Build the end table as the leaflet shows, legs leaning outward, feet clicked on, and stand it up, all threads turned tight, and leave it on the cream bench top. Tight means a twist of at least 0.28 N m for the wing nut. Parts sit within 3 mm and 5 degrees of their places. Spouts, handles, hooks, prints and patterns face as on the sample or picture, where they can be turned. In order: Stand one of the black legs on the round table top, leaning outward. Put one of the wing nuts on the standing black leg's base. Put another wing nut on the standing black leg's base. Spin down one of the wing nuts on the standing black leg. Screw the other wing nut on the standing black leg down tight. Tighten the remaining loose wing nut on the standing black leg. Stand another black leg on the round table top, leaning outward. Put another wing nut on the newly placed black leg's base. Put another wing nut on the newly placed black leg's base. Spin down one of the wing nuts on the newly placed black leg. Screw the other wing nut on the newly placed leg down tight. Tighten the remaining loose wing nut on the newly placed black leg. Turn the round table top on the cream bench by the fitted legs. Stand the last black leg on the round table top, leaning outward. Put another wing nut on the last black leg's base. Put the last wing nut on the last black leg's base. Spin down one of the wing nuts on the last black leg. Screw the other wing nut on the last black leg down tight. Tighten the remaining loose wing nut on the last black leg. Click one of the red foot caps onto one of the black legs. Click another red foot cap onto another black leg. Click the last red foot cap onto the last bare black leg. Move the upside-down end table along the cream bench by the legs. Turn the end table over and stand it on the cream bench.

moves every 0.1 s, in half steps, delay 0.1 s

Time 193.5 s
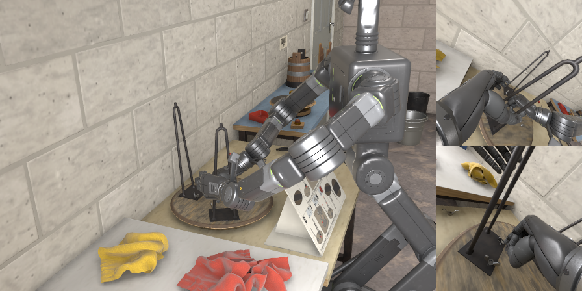C522 R492688594473595484408470474000t522544581i517548625m506544575r490540566l478539560e559638681 L493651565523523594597496477080t515501624i521406625m504406626r487405622l473405607e548594469

R502518501
R502534499
R504534493
R502514483498500501500
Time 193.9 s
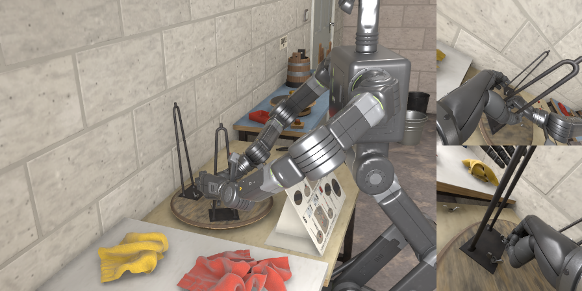C522 R492693594473595484408470474000t522544581i517548624m506544575r490540566l478539560e561640679 L493651565523523594597496477080t515501624i521406625m504406626r487405622l473405607e548594469

R493502473
R480500472
R469498477
R462496490
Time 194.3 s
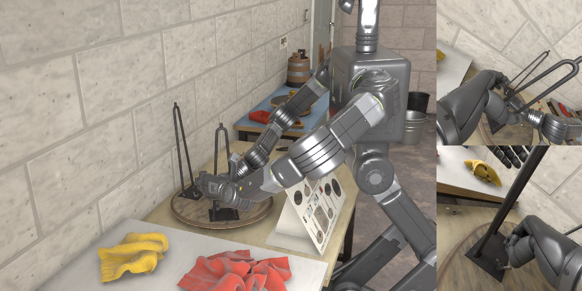C522 R488694588473595483408470474000t522544581i518544623m506544575r490540566l478539560e558641674 L493651565523523594597496477080t515501624i521406625m504406626r487405622l473405607e548594469

R464496506i499503501
R469498523e486484508
R483498536i499505502
R496500545i499505502
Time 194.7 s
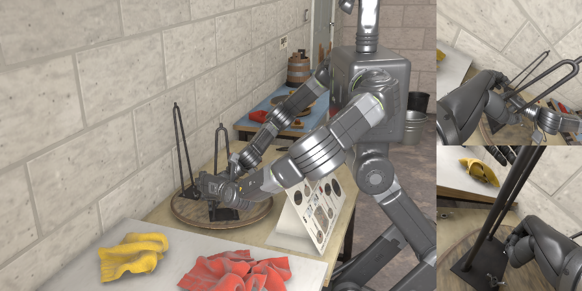C522 R483693591473595483408469474000t522544581i518545624m506544575r490540566l478539560e556639674 L493651564523523594597496477080t515501624i521406625m504406626r487405622l473405607e548594469

R513500546i499505502
R524500541
R537500527
R541500512i500499500
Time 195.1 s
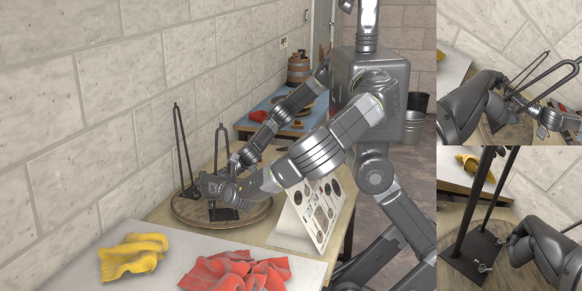C522 R487694598473595483408469475000t522544581i517551626m506544575r490540566l478539560e560638680 L493651565523523594597496477080t515501624i521406625m504406626r487405622l473405607e548594469

R539498491i500498500
R533498476
R520498466e494510479
R507500459i501496499e486508471
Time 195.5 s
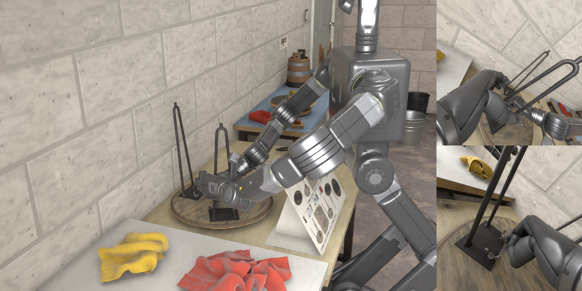C522 R492694594473595483408469475000t522544581i517549625m506544575r490540566l478539560e562641680 L493651565523523594597496477080t515501624i521406625m504406626r487405622l473405607e548594469

R491498459
R477496463i500498499
R465496478
R461498494
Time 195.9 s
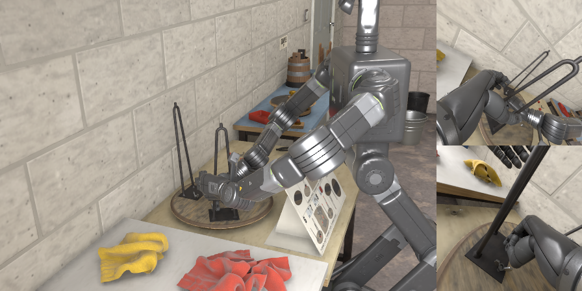C522 R488694588473595483408470474000t522544581i518543622m506544575r490540566l478539560e558641674 L493651565523523594597496477080t515501624i521406625m504406626r487405622l473405607e548594469

R466498511i499505502
R472498526
R484498540i499506502
R498500546
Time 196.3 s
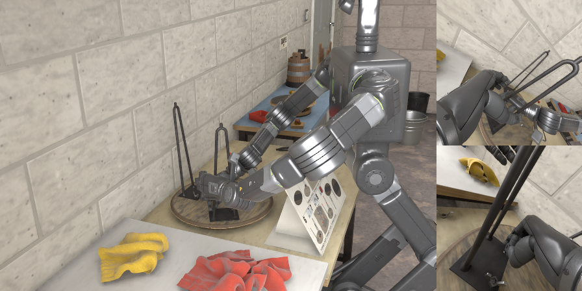C522 R483694592473595483408469474000t522544581i517547624m506544575r490540566l478539560e556640674 L493651564523523594597496477080t515501624i521406625m504406626r487405622l473405607e548594469

R514500544i499505502
R529500538
R537500523i499503501e520498528
R540500510i500498499e517500518
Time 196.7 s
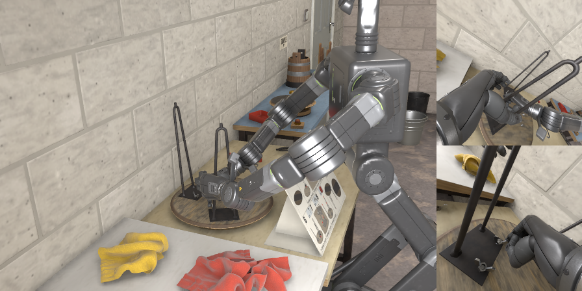C522 R487694598473595483408469475000t522544581i516555626m506544575r490540566l478539560e560639681 L493651565523523594597496477080t515501624i521406625m504406626r487405622l473405607e548594469

R539500489
R531500477
R517498462i501494498
R503498458i501493498
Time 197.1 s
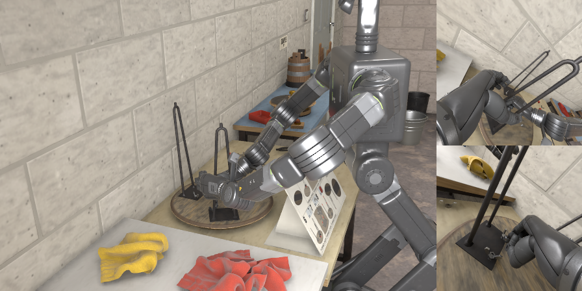C522 R492694595473595483408469475000t522544581i516553626m506544575r490540566l478539560e562641679 L493651565523523594597496477080t515501624i521406625m504406626r487405622l473405607e548594469

R488496458i501493498
R477496463i501494498
R464496481i500497499
R462498496i500498499
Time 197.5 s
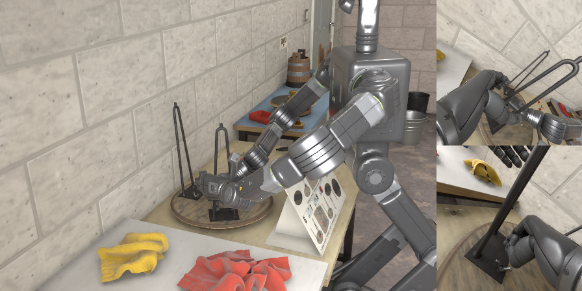C522 R488694588473595483408470474000t522544581i518542622m506544575r490540566l478539560e558642673 L493651565523523594597496477080t515501624i521406625m504406626r487405622l473405607e548594469

R467498515
R474498528e489484513
R486498541
R501498548i499503502
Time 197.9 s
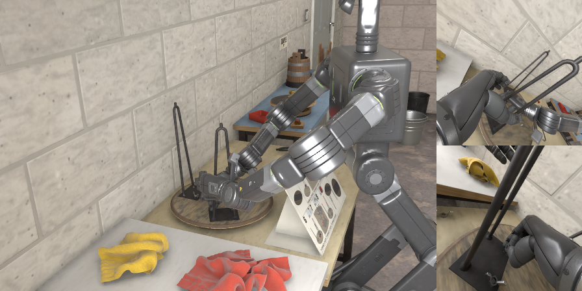C522 R483694592473595482408469474000t522544581i519539621m506544575r490540566l478539560e556639674 L493651564523523594597496477080t515501624i521406625m504406626r487405622l473405607e548594469

R517500547i499504502
R527502545
R530504535i499505501
R532508526
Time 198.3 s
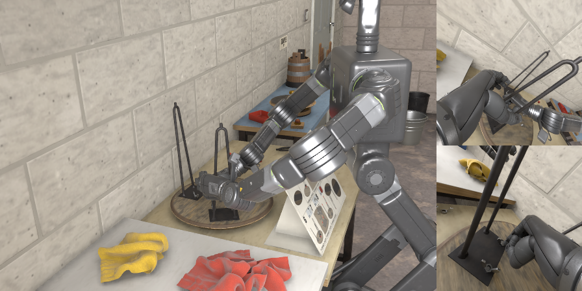C522 R488693596473594482409469474000t521544580i517548625m506544575r490540566l478539560e560639680 L493651564523523595597496477080t515501624i521406625m504406626r487405622l473405607e549594469

R533508508
R530508490i500498499
R520506474i501494498e494510479
R508506462i501492497e485508469
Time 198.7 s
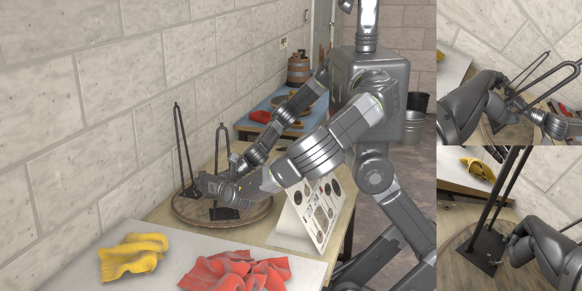C522 R492694594473595483408469475000t522544580i517548624m506544575r490540566l478539560e562641679 L493651565523523594597496477080t515501624i521406625m504406626r487405622l473405607e548594470

R486500463i500500499e478504465
R471498471i500501500e476500467
R465498487e477494477
R464498504
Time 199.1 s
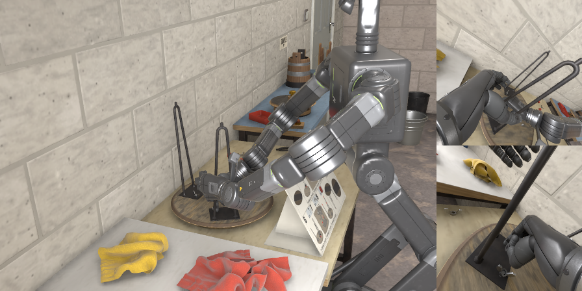C522 R487694588473595483408470474000t521544580i518544623m506544575r490540566l478539560e558641673 L493651564523523594597496477080t515501624i521406625m504406626r487405622l473405607e548594469

R470500521
R478498533
R493498543
R510498543
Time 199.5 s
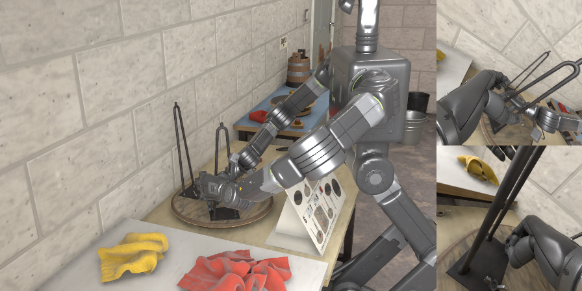C522 R483694593473595483408470474000t521543580i518545623m506544575r490540566l478539560e557639675 L493651565523523594597496477080t515501624i521406625m504406626r487405622l473405607e548594469

R525498537i500501500
R533498528
R537498513
R541500497i500501500
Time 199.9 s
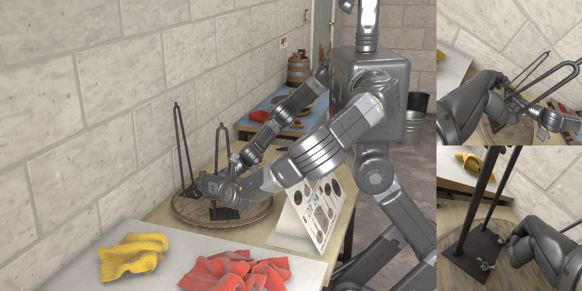C522 R488694598473595483408469475000t521544580i518546624m506544575r490540566l478539560e561639681 L493651565523523594597496477080t515501624i521406625m504406626r487405622l473405607e548594469

R536500482e507508496
R525498468
R510498460i499501500
R495498458
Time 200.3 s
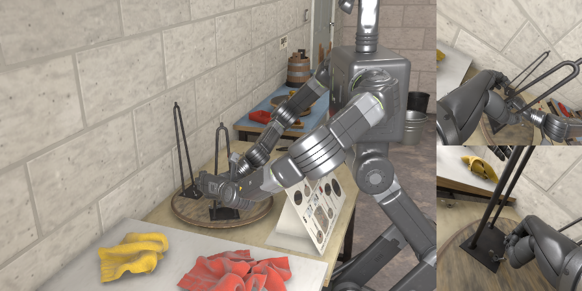C522 R492695594473595483408469475000t521544580i518545623m506544575r490540566l478539560e562641679 L493651565523523594597496477080t515501624i521406625m504406626r487405622l473405607e548594469

R482498464
R470498475i499505502
R470496490i498507502
R477498500
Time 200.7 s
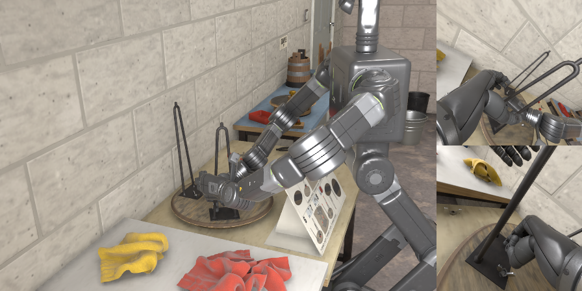C522 R487695588473595483408470474000t521544580i517546624m506544575r490540566l478539560e558642673 L493651564523523594597496477080t515501624i521406625m504406626r487405622l473405607e548594469

R487498506i499504501
Ri499505501
hold
hold
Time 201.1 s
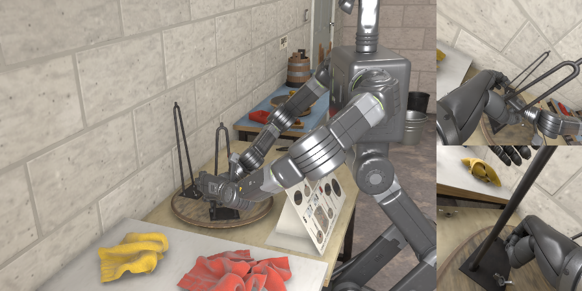C522 R486695589473595483408470474000t521544580i518546624m506544575r490540566l478539560e558641673 L493651564523523594597496477080t515501624i521406625m504406626r487405622l473405607e548594469

Ri499506502
R501498504
R500498508i499506502
R499498513
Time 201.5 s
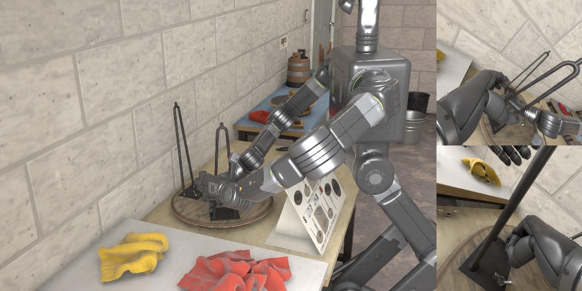C522 R486694589473595483408469474000t522544580i517551625m506544575r490540566l478539560e558641673 L493651564523523594597496477080t515501624i521406625m504406626r487405622l473405607e548594469

R498498517
R496498516
R494498514
R495498512
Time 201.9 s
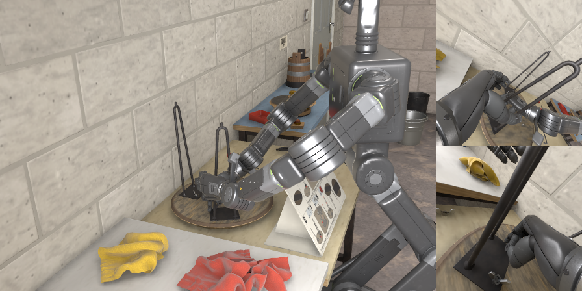C522 R485694591473595483408469474000t522544580i516554626m506544575r490540566l478539560e558641674 L493651564523523594597496477080t515501624i521406625m504406626r487405622l473405607e548594469

R495498512i500498499
R497498511i500498499
R497498513
R500498515i500497499
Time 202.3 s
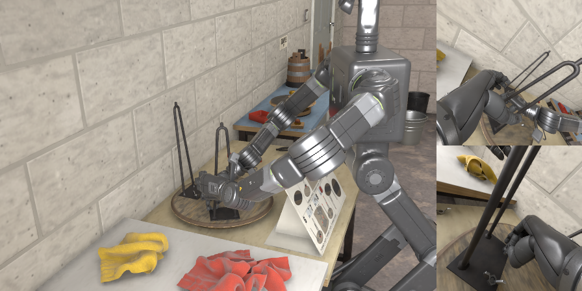C522 R484695593473595483408470474000t522544580i517552625m506544575r490540566l478539560e558640675 L493651565523523594597496477080t515501624i521406625m504406626r487405622l473405607e548594469

R499496513i500496499
R502498514
R502498514i500496499
R504498515i500496499e499492513
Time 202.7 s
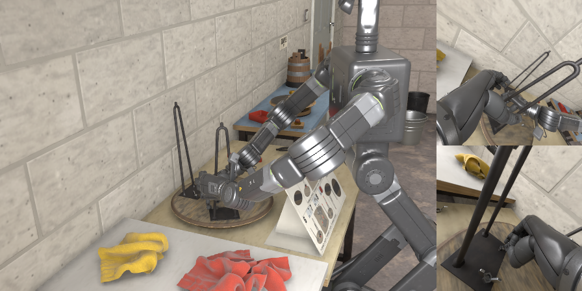C522 R484695595473595483408469474000t522544580i517550625m506544575r490540566l478539560e558640677 L493651564523523594597496477080t515501624i521406625m504406626r487405622l473405607e548594469

R506498513i500496499
R508498512i501495498
R508498512
R509498512i500496498
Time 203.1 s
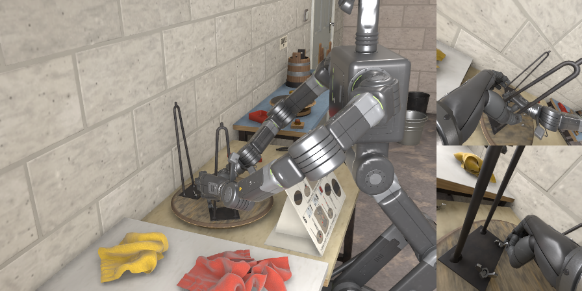C522 R484695597473595483408469474000t522544580i517547624m506544575r490540566l478539560e559639679 L493651565523523594597496477080t515501624i521406625m504406626r487405622l473405607e548594469

R509498512i501495498
R511498509i500496499
R513498509i500497499
R514498506i501495498
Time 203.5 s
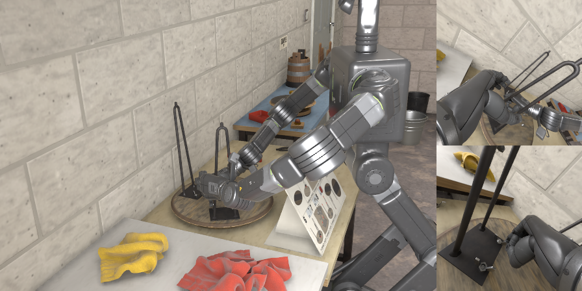C522 R486694599473595483408469474000t522544580i517547624m506544575r490540566l478539560e560639680 L493651565523523594597496477080t515501624i521406625m504406626r487405622l473405607e548594469

R514498506i500497499
R514498505i501496499
R513498503i500497499
R513498501i500497499
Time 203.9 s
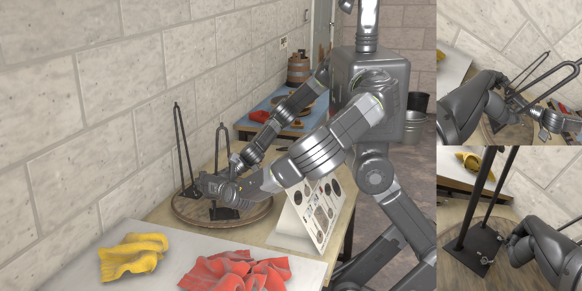C522 R488695600473595483408470475000t522544580i517547624m506544575r490540566l478539560e561639682 L493651565523523594597496477080t515501624i521406625m504406626r487405622l473405607e548594469

R512498499
R512498499
R514498496
R512496497i500498499
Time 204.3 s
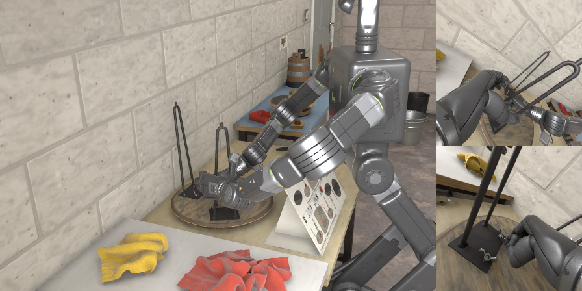C522 R490695599473595483408469475000t522544580i517547624m506544575r490540566l478539560e562639682 L493651565523523594597496477080t515501624i521406625m504406626r487405622l473405607e548594469

R511496495
R511496493
R510498491i500499500
R509498489
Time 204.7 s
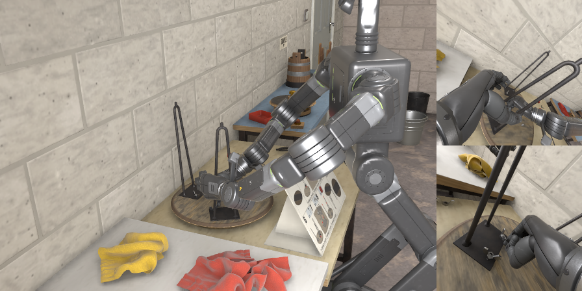C522 R491694598473595483408470475000t521544580i518545623m506544575r490540566l478539560e563640682 L493651565523523594597496477080t515501624i521406625m504406626r487405622l473405607e548594469

R508498490
R506498490i499502501
R504498491i499503501
R501498489i499504501
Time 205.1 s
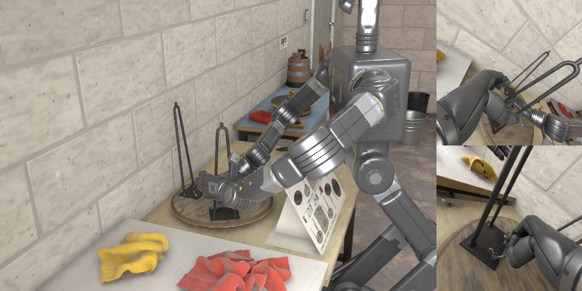C522 R493695596473595483408470474000t521544580i518545624m506544575r490540566l478539560e563641680 L493651565523523594597496477080t515501624i521406625m504406626r487405622l473405607e548594469

R499498490i499503501
R497498490
R497498490
R495498489i499505501
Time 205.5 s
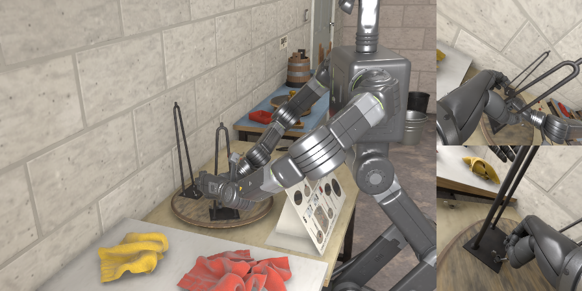C522 R492695594473595483408470474000t521544580i518545624m506544575r490540566l478539560e562642679 L493651565523523594597496477080t515501624i521406625m504406626r487405622l473405607e548594469

R495498489
R493496489
R493496491
R493496491i499505502
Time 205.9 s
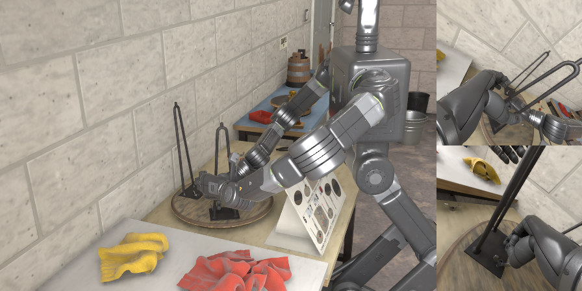C522 R491695592473595483408470474000t521544580i518546624m506544575r490540566l478539560e561642677 L493651565523523594597496477080t515501624i521406625m504406626r487405622l473405607e548594469

R494498493e488496493
R492498494i499506502
R491500496
R489498497
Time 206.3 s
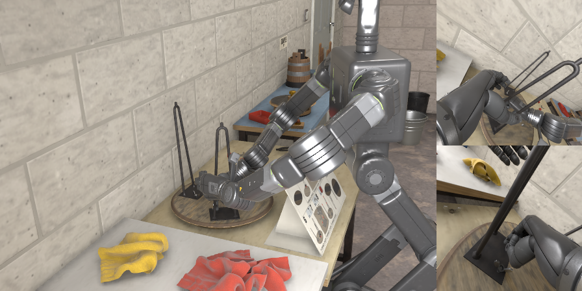C522 R490694591473595483408469474000t522544580i517547624m506544575r490540566l478539560e559641676 L493651565523523594597496477080t515501624i521406625m504406626r487405622l473405607e548594469

R489498499
Ri499506502
R501498502
Ri498508502
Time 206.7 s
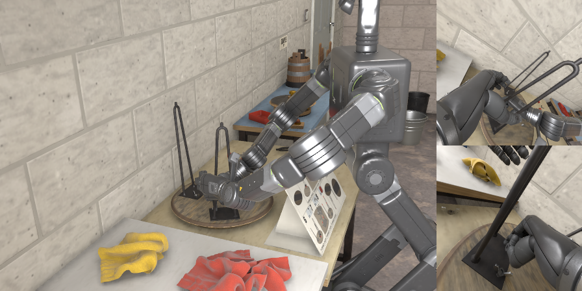C522 R489694590473595483408470474000t522544580i517547624m506544575r490540566l478539560e559641675 L493651565523523594597496477080t515501624i521406625m504406626r487405622l473405607e548594469

hold
Ri498507502
Ri498508502
Ri498508502
hold
R494498502
R490496501
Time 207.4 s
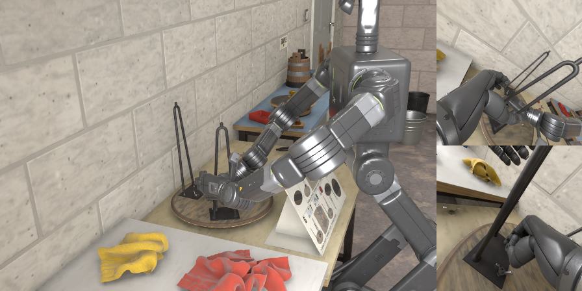C522 R489695590473595483408470474000t522544580i517547624m506544575r490540566l478539560e559641675 L493651565523523594597496477080t515501624i521406625m504406626r487405622l473405607e548594469

R488494501501500502500
hold
hold
hold
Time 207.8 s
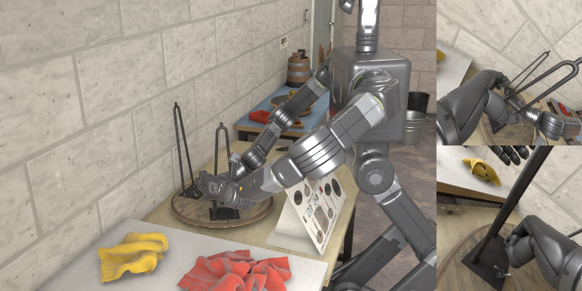C522 R488694590473595483408469474000t521544580i518545624m506544575r490540566l478539560e558641674 L494651565523523594597496477080t515501624i521406625m504406626r487405622l473405607e548594469

R499494502
R510482506i498510503
R525468510i498511503
R550460517i498510503
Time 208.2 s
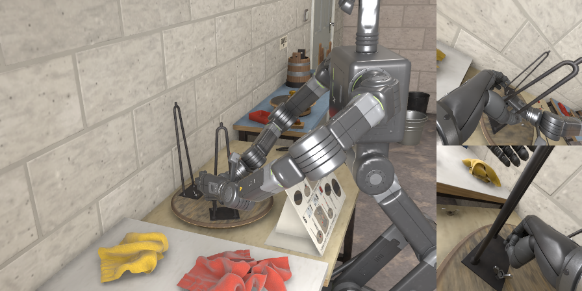C522 R489693590473595483409469474000t522544580i517549625m506544575r490540566l478539560e559641676 L493651564523523594597496477080t515501624i521406625m504406626r487405622l473405607e548594469

R572464522i499503501
R582476521i501495499e536500540
R578490518i501493498e534502534
R562502514i501494498
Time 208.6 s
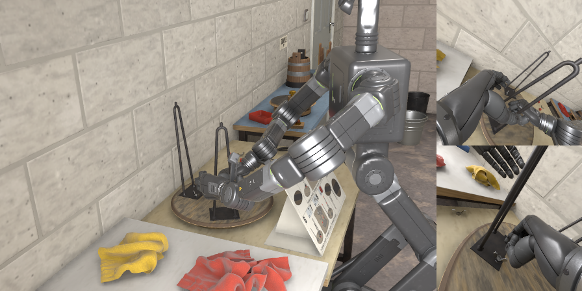C522 R503687594472595483409469474000t522544580i517551625m506544575r490540566l478539560e565641683 L493651565523523594597496477080t515501624i521406625m504406626r487405622l473405607e548594469

R544510511
R524508506
Ri500499500
Ri500499500
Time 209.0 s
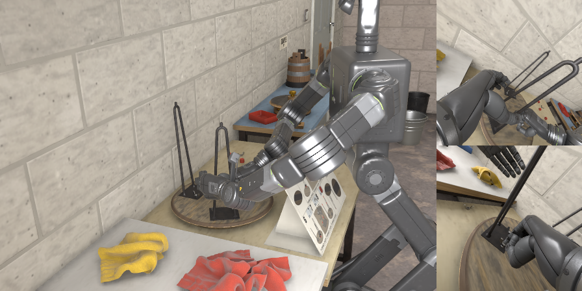C522 R509688595472595483409469474000t522544580i517548624m506544575r490540566l478539560e569642685 L493651565523523594597496477080t515501624i521406625m504406626r487405622l473405607e548594469

Ri500500501
hold
hold
R501514502
R500530500
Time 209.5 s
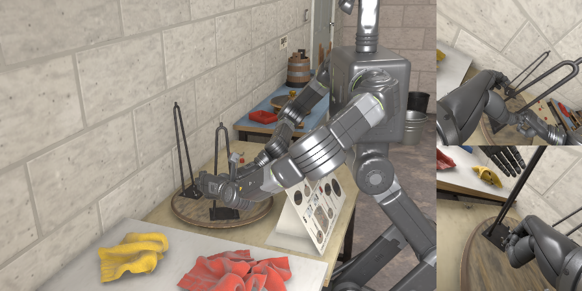C522 R509688595473595483409469474000t522544580i517547624m506544575r490540566l478539560e569642685 L493651565523523594597496477080t515501624i521406625m504406626r487405622l473405607e548594469

R500530492
R495514483
R483502476
R471500477
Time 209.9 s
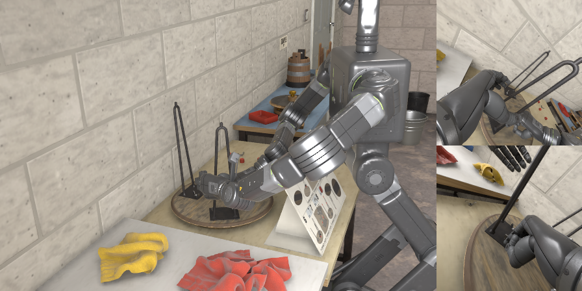C522 R508693592473595483408469474000t522544580i517547624m506544575r490540566l478539560e569645682 L493651565523523594597496477080t515501624i521406625m504406626r487405622l473405607e548594469

R463498487
R461496502e475488492
R468498519i499503501
R478498533
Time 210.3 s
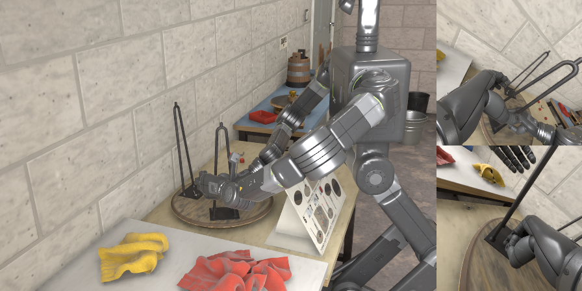C522 R501693591473595483409469474000t522544580i518545624m506544575r490540566l478539560e565643680 L493651564523523594597496477080t515501624i521406625m504406626r487405622l473405607e548594469

R493500541i499504501
R506498546
R521500540i499504501
R534500532i499504501
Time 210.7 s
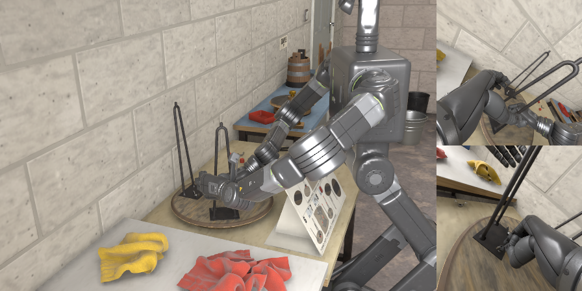C522 R501693599472595483409469474000t522544580i517548624m506544575r490540566l478539560e568641685 L493651564523523594597496477080t515501624i521406625m504406626r487405622l473405607e548594469

R542500516i499504501
R541500499
R534500480e506510490
R524500466
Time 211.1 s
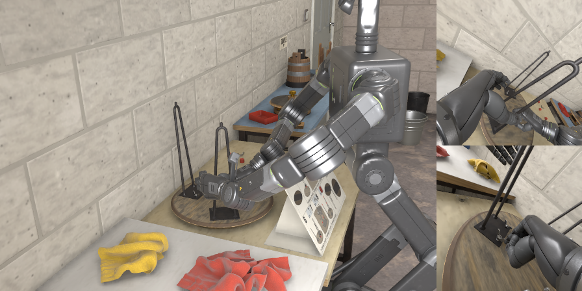C522 R508693600472595483408469474000t522544580i517550625m506544575r490540566l478539560e572642687 L493651565523523594597496477080t515501624i521406625m504406626r487405622l473405607e548594469

R507498459
R493498458i500501500
R480498464
R468498474
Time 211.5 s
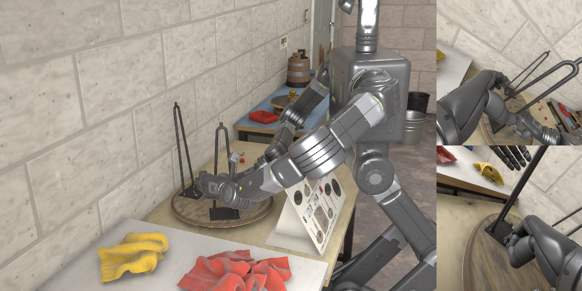C522 R508694592473595483408469474000t522544580i518546624m506544575r490540566l478539560e569645681 L493651565523523594597496477080t515501624i521406625m504406626r487405622l473405607e548594469

R460498490i499504501
R460496507
R470498525
R480498534e494482522
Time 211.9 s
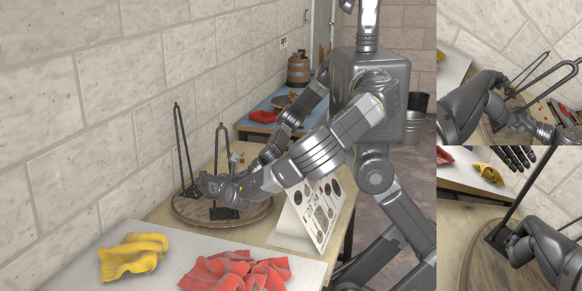C522 R501693591473595483409469474000t521544580i518545624m506544575r490540566l478539560e566644680 L493651564523523594597496477080t515501624i521406625m504406626r487405622l473405607e548594469

R495500543i499505502
R510500545i499506502
R525500539i499506502
R537500529i500503501
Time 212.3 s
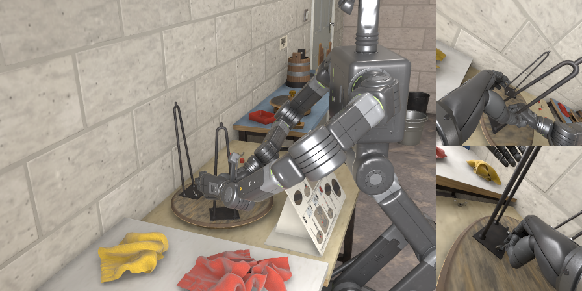C522 R501693598472595483409469474000t522544580i517551626m506544575r490540566l478539560e568641686 L493651564523523594597496477080t515501624i521406625m504406626r487405622l473405607e548594469

R541500512
R540500495i500499500
R531498477i500498499
R522500465i500497499
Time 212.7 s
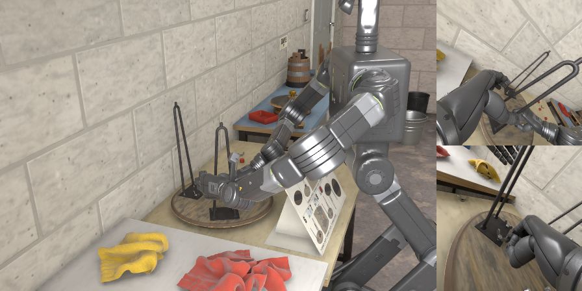C522 R507694600472595483409469474000t522544580i516555627m506544575r490540566l478539560e572642687 L493651565523523594597496477080t515501624i521406625m504406626r487405622l473405607e548594469

R505500459i500496498e483512467
R493500458i501496498
R476496465i500498499
R466496474
